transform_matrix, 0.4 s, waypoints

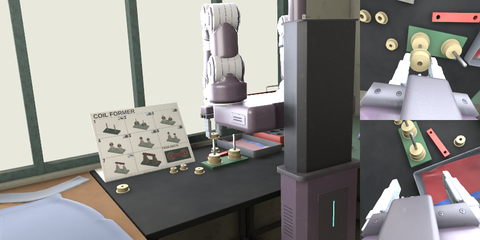R 338 -165 148, 6 68 -73, 99 -11 -2, 93. L 337 89 145, 1 0 -100, 9 -100 0, 41. Base. Camera -832 747 460, 90 -39 -18, -41 -91 -7
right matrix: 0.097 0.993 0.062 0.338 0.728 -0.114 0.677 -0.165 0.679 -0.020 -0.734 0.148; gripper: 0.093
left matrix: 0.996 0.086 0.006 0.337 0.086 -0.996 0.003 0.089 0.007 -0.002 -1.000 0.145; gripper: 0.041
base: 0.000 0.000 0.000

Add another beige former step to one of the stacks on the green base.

right matrix: 0.097 0.993 0.062 0.338 0.728 -0.114 0.676 -0.165 0.679 -0.020 -0.734 0.148
left matrix: 0.996 0.086 0.008 0.337 0.086 -0.996 0.002 0.088 0.009 -0.002 -1.000 0.139; gripper: 0.031
